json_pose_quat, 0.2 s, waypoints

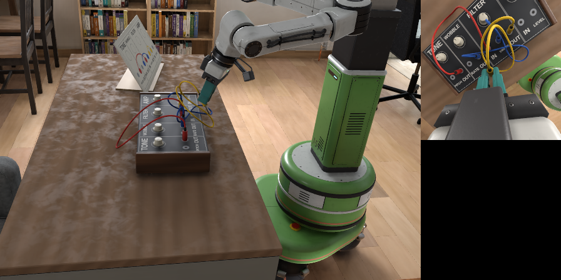R 519 331 147, 31 -15 -94, -46 -89 -1, 13. Base. Camera 667 1435 655, -13 -85 -50, -99 12 6
{"arm": {"position": [0.519, 0.331, 0.147], "rotation": [0.036, 0.956, -0.235, 0.172], "gripper": 0.013}, "base": [0.000, 0.000, 0.000]}

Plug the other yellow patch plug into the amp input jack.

{"arm": {"position": [0.522, 0.267, 0.150], "rotation": [0.035, 0.954, -0.147, 0.258], "gripper": 0.000}}
